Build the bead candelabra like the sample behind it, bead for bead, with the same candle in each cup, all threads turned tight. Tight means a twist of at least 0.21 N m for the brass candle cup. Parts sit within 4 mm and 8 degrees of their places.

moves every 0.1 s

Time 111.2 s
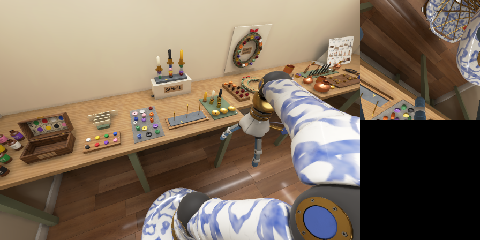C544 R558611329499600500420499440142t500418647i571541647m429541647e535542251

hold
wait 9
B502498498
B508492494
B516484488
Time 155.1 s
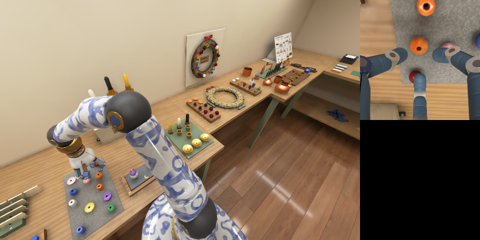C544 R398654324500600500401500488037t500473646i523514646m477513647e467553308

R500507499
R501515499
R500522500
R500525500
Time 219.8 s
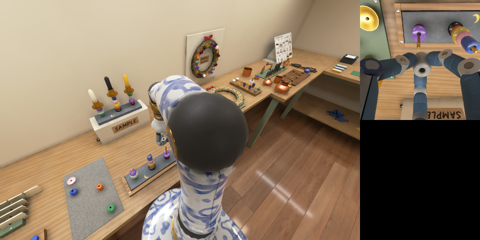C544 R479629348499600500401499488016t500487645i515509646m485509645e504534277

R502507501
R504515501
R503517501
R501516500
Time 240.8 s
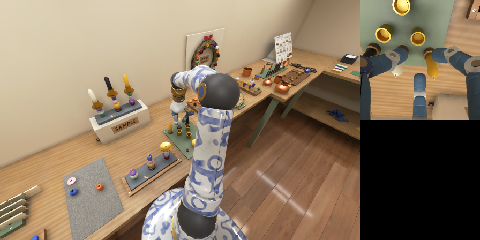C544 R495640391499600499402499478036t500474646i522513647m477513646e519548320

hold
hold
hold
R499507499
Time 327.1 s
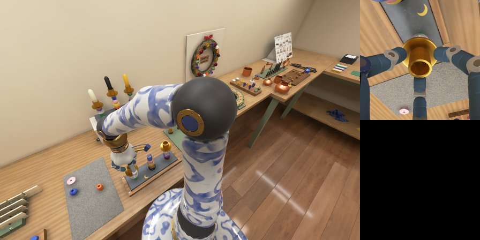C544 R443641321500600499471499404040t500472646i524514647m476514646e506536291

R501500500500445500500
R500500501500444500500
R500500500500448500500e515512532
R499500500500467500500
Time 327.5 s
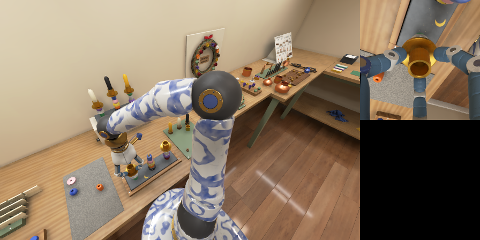C544 R444642321500600499558499419040t500472646i524514647m476514646e513541306

hold
hold
hold
R501499500
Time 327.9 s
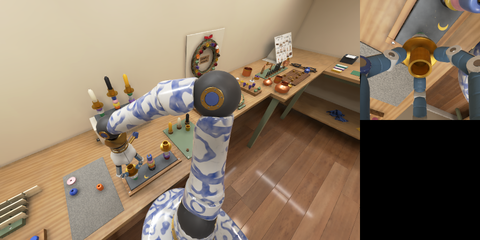C544 R443642321501600499566499425040t500472646i524514647m476514646e514541308

R501498500t500502500i497498500m502499500
Rt500505500i495497500m504498500
Rm504498500
Rt500505500i495497500m504498500
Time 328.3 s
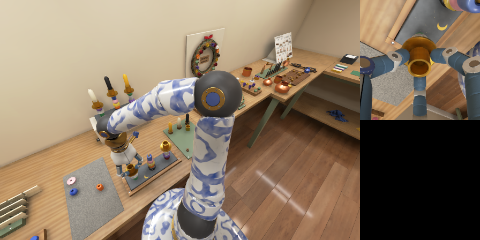C544 R444641321501600499566499425031t500477646i520512647m479512646e514541307

Rt500504500i495497500m504498500
Rt500504500i495497500m504498500
Rt500499500i495497500m504498500
Rt500501500i498499499m501499500
Rt500513494i484491491m515491492
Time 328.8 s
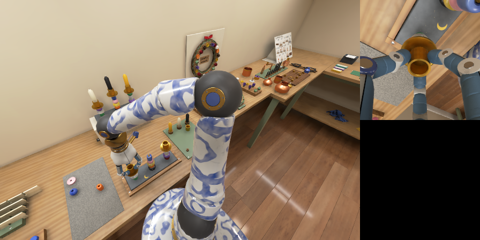C544 R444641321501600499566499425025t500478647i517510647m482510647e514541307

Rt500525487i471483479m528484480
R500500500500503500500t500531481i464479469m536480470
R500500500500523500500t500528484i467480473m533482475
R500499500500544500500t500522489i473484481m526485483
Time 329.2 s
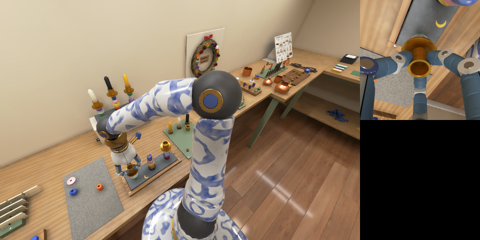C544 R444641321500600499547499412021t500481646i516509646m484510646e513540305

R501499500500554500500t500522488i472484480m527484482
R501500500500555500500t500525486i469482476m530482478
R500500500500555500500t500528483i466480472m533480474
R500500500500556500500t500529482i465479470m534480472
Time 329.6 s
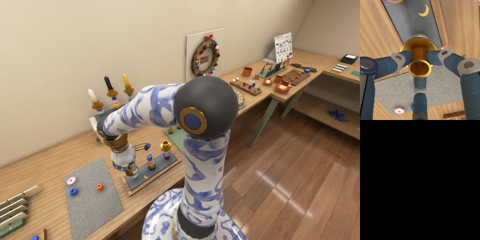C544 R444641321500600499477499403021t500481646i516509646m484510646e506536291

R501500500500556500500
R501500500500556500500
R501500500500556500500
R501500500500556500500
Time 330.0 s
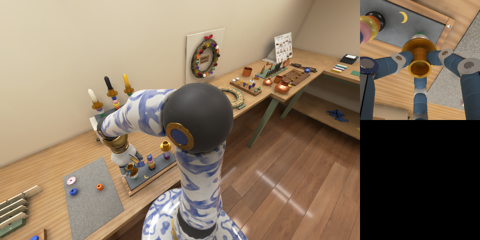C544 R444641321499600500407500462021t500482645i516509646m484510646e502535284

R501500500500555500500
R501500500500556500500
R501500500500555500500
R501500500500556500500
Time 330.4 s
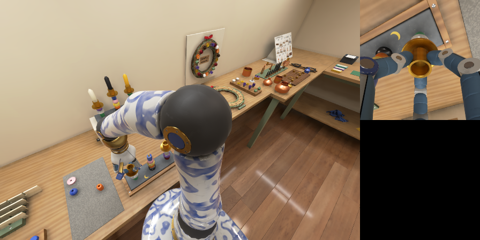C544 R444641321500600501410499543021t500482645i516509646m484510646e501535283

R501500500499556500500
R501500500499556500500
R501500500500556500500
R501500500500555500500
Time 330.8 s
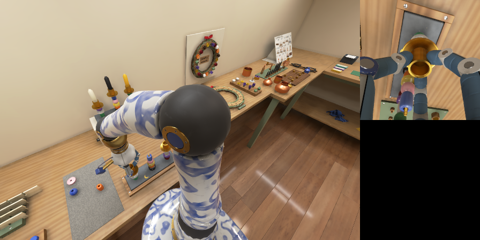C544 R444642321500600501473499596021t500482645i516509646m484510645e501535283

R501500500500555500500t500528483i464480470m533478472
R501500500500555500500
R501500500500556500500
R501501499500556500500
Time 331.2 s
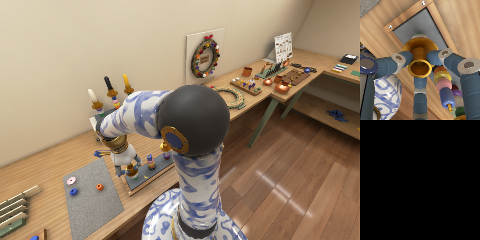C544 R444642321500600501553499585021t500481645i516509646m484510645e500535283

R501501499500556500500
R501501499499555500500
R501501499499555500500
R501501499500555500500
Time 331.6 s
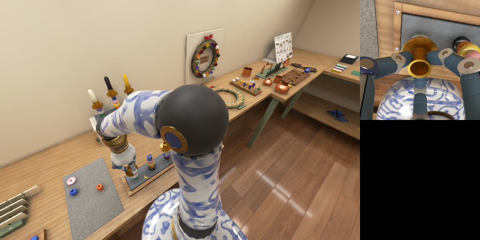C544 R444642321500600500598500518021t500481645i516509646m484510645e500535283

R501501499500555500500
R501501499499553500500t500522488i471484479m526483481
R501501499499532500500t500508497i489494495m510494495
R501501499500512499500t500499500i500500501m500501500
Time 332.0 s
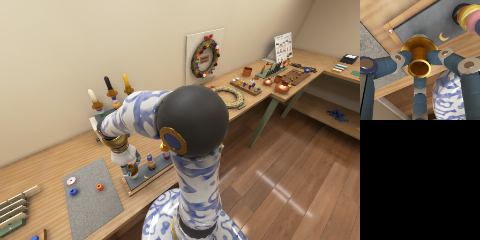C544 R444642321500600499591500459023t500480646i516509646m483510646e500535283

Rt500499500i501501500m499501500
Rt500499500i501501500m499501500
Rt500499499i501501499m498501500
Rt500495499i505504499m495503500
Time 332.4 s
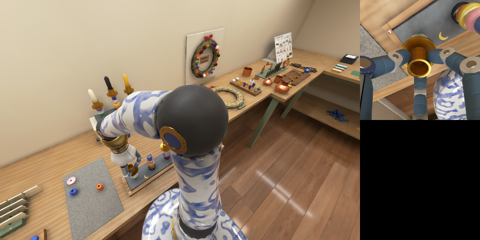C544 R444642321501600500591499458028t500477646i519510647m482511646e500535283

Rt500493500i507505500
Ri505504500m496502500
Rt500498501m497501501
R500500501500496500500
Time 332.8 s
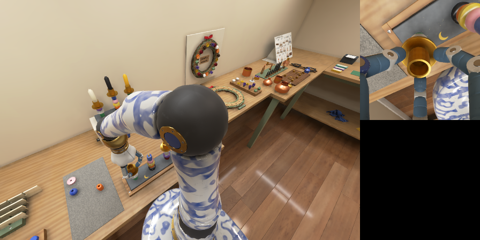C544 R444642321501600500591499459040t500471646i524514646m477514646e500535283

R500500501500477500500
R500499500500456500500e503500503
R500499500500447500500
R500500500500444500500
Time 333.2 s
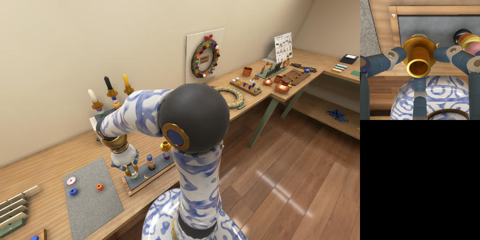C544 R444642321501600500598499522040t500472647i524514646m476514647e501535284

R499500499500444500500
R500500500500444500500
R501499500500445500500
R500499500500444500500
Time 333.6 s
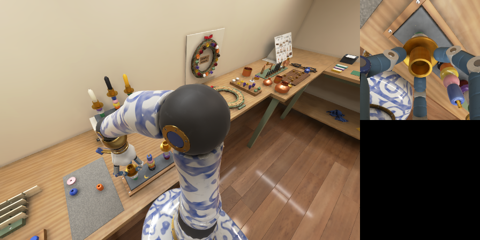C544 R444642321501600501558499582040t500472647i524514646m476514647e501535283

R500500500500444500500
R500500501500444500500
R500500500500443500500
R500500500500443500500
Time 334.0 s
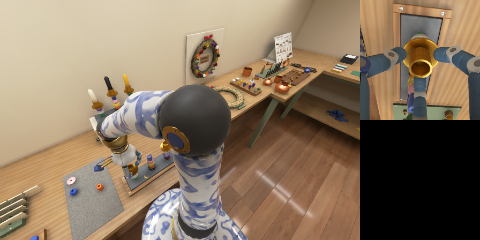C544 R444642321500600501468499595040t500472647i524514646m476514647e501535283

R501500500500445499500
R501499500500444499500
R500499500500444500500
R500500500500443500500e503500503
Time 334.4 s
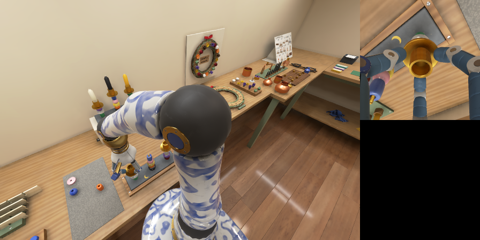C544 R444642321499600500413499549040t500472647i524514646m476514647e501535283

R500500500501443500500
R500500500500445500500
R500499499500444500500
R500499500500443500500e504500507
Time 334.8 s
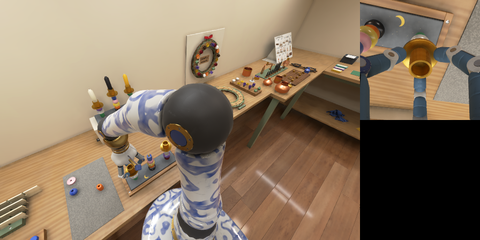C544 R444642321499600500409499458040t500472647i524514646m476514647e502535284

R500500500501443500500
R500500501501444500500
R500500500500445499500e511503519
R500499500500444499500
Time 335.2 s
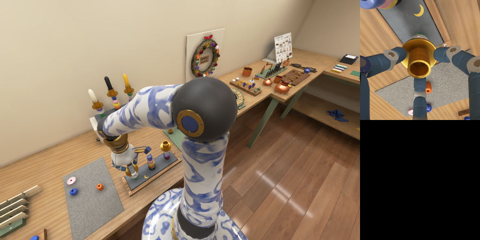C544 R444642321500600499470499405040t500472647i524514646m476514647e505535290

R500499501500444500500
R500500500500444500500
R500500500500445500500
R500500500500448500500
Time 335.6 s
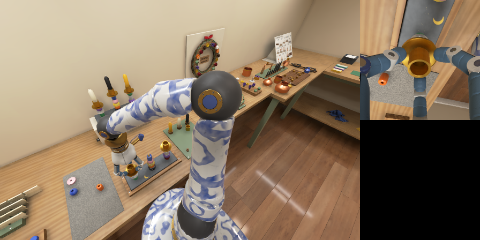C544 R444642321501600499551499414040t500472647i524514646m476514647e513540304

R500500500500467501500
hold
hold
hold
R500499500500500500500
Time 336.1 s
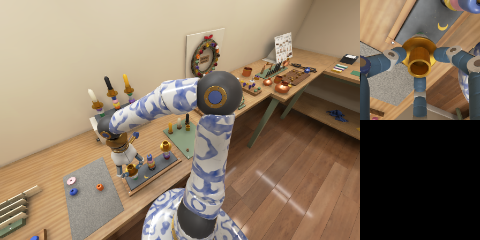C544 R444642321500600499566499425040t500472647i524514646m476514647e515543310

R499499499t500503500i498499500m503498500
Rt500505500i496497500m505497500
Rt500505500
Rt500505500i496497500m505497500
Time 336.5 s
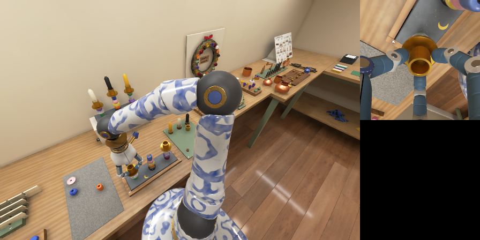C544 R443641320500600499567499425032t500476647i521512646m480512647e515543310

Rt500505500i496498500m505497500
Rt500505500i496498500m505497500
Rt500499500i496498500m505497500
Rt500507497i493496497m508495496
Rt500519490i479487487m523487485
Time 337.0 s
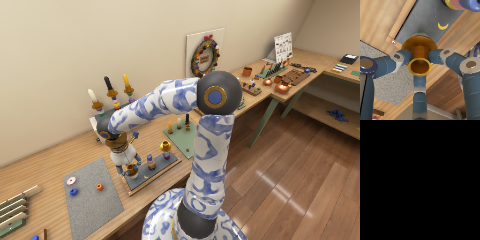C544 R443641320500600499566499425024t500479647i518510647m484509647e515543310

Rt500528484i468482476m533482474
R500500500500504500500t500523488i474485482m527485480
R501499500500523500500
R501499500500544499500i473484482m527484480
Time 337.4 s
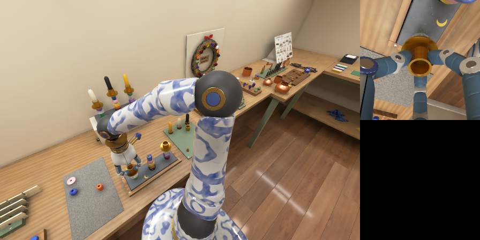C544 R443642320500600499548499412022t500480646i517509646m485509646e514541307

R501500500500554499500t500524487i471484480m529482478
R501499500500557500500t500527484i468482476m532481474
R501499500500556500500t500530482i465481472m534479470
R501500500500556500500
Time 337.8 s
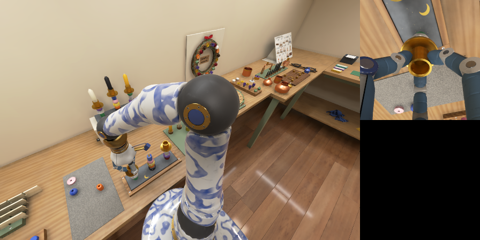C544 R443642321500600500478500403021t500481646i517509646m485509646e507536293

R501500499499557500500
R501499499499557500500t500529482
R501500499500556500500
R501500499500557500500
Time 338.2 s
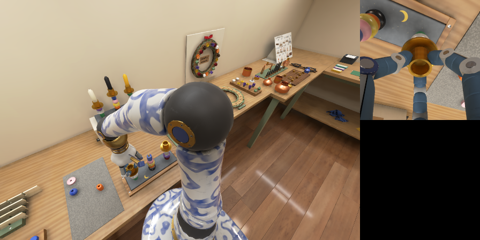C544 R443642321499600501408500461021t500481646i516510645m485509646e502535285

R501500499499557500500
R501500498499556500500
R500500498500556500500
R500500498500557500500
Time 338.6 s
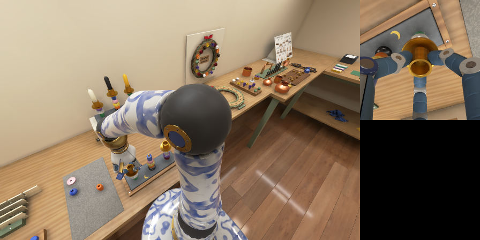C544 R443642321500600501410499543021t500481645i516510645m485509646e501535283

R500500498499557500500
R500500498499556501500
R500500499500556501500
R499500498500556500500
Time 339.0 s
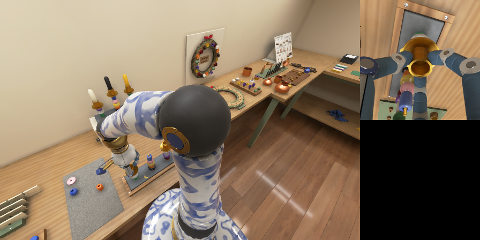C544 R444642321500600501471499596021t500481645i517510646m485509646e501535283

R499500499499557500500
R499500499499557501500
R499500499500556501500
R499500499500557500500
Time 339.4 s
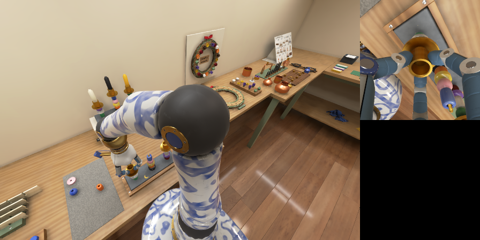C544 R444642321501600501552499585021t500481645i517510646m485509646e500535283

R499501500500556500500
R499501500500556500500
R499500500500556501500
R500501500500557501500
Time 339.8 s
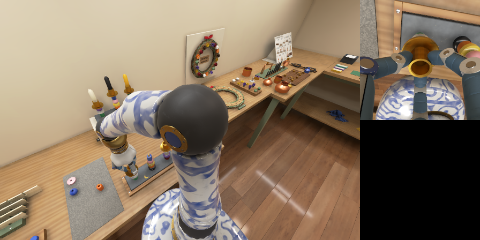C544 R444642321500600500598500518021t500481645i517510646m485509646e500535283

R500501500500556500500
R500501500500552500500t500522488i473484481m527482479
R500501500500533500500t500508497i490494495m510493495
Rt500499500i500501500m500500501
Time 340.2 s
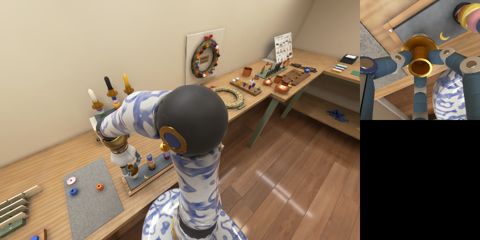C544 R443642321500600500591500459023t500480646i518510646m485509646e500535283

Rt500499500i500501500m499501500
Rt500499500i501501500m499501500
Rt500499499m498501499
Rt500495500i504503500m494503500
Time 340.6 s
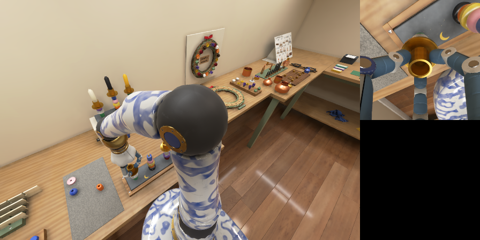C544 R443642320500600499591499459027t500478646i519511646m482511646e500535283

R500500500500500500500t500493500i506503500m492504499
Rt500494501i504503500m494503500
Rt500498500
R500500500500496500500
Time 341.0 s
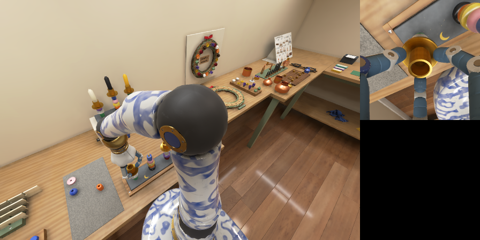C544 R443642320500600499591499459040t500472646i524514646m476514646e500535283

R500499500500477500500
R500499500500456500500e502500503
R500500500500446500500
R501500501500444500500t500500501
